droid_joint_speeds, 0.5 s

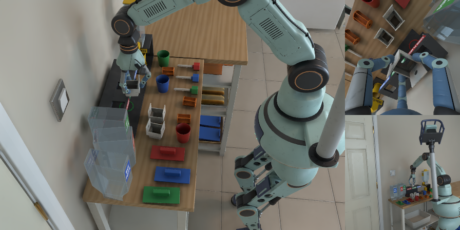R joints 4 33 85 7 58 -15, 552 -10 1013, -1 10 -99, 99 12 0, 47, tips 0 -28 146, 29 16 146, -29 16 146. Torso joints 302. Base. Camera 317 843 1878, 7 -64 -76, -99 -10 -1

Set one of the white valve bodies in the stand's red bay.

[-0.14, 0.25, -0.41, -0.02, 0.11, 0.39, 0.77, 0.000, 0.002, -0.002, 0.000, 0.000, 0.000, 0.003, 0.002, -0.001, 0.000, 0.000, 0.000, 0.000]
